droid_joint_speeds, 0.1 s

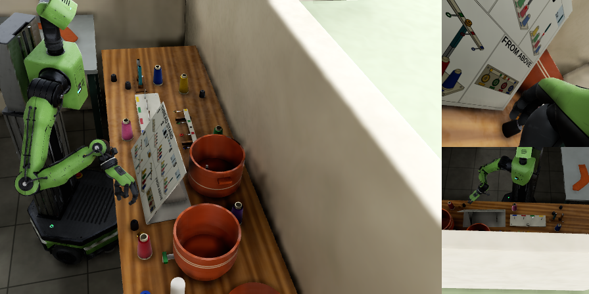R joints -7 45 137 -93 33, 417 -374 70, 8 -42 -91, 93 -29 21, 44, tips 15 17 124, 24 76 125, 6 76 125, -10 40 67. Torso joints 584. Camera 790 -1320 1316, -3 73 -69, 99 12 9

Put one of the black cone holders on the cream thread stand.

[0.00, 0.00, 0.00, 0.00, 0.00, 0.54, 0.000, 0.000, 0.000, 0.000, 0.000, 0.000, 0.000, 0.000, 0.000, 0.000, 0.000, 0.000, 0.000]
